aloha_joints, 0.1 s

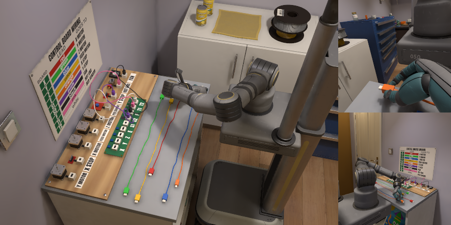R joints -73 80 -69 116 -149 -82 -5, 297 -71 889, -1 -76 -65, -100 2 -1, 1, tips 13 31 104, 14 51 105, 6 37 54. Torso joints 571. Base. Camera 163 1054 1960, 17 -66 -74, -97 -24 0
[-1.273, 1.398, -1.207, 2.022, -2.594, -1.428, -0.084, 0.01, 0.013, 0.031, 0.104, 0.014, 0.051, 0.105, 0.006, 0.037, 0.054, 0.571, 0.000, 0.000, 0.000]

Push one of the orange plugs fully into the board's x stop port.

[-1.257, 1.263, -1.353, 2.012, -2.609, -1.528, -0.100, 0.00, 0.014, 0.036, 0.103, 0.014, 0.044, 0.103, 0.005, 0.038, 0.054, 0.571, 0.000, 0.000, 0.000]
